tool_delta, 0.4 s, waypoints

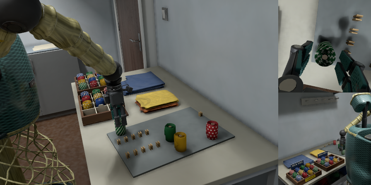R -142 544 945, 0 100 0, 30 0 -95, 64. Base. Camera 630, -4 41 91, 100 9 0

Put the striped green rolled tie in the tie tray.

R500500502500500500481 B501500500
